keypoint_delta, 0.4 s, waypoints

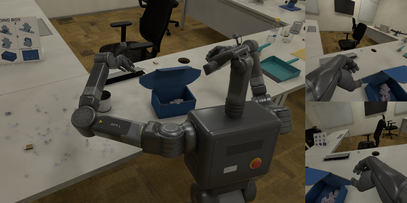R 355 706 1302, -70 68 -21, -29 -1 96, 17, tips 16 33 123, 21 64 125, 4 66 125, -12 68 122, -27 70 109. L -62 705 1173, 70 68 21, 29 0 -96, 28, tips 15 -24 125, 21 -67 126, 4 -67 126, -12 -68 122, -28 -71 109. Base. Camera 963, 3 61 79, 100 -6 0

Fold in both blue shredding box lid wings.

R452539488499497491494496508t499493502i500504500m499501500r500500500l500500500 L550538517499499508501498499t500498500i500501500m500500500r500501500l500500500 B500500500
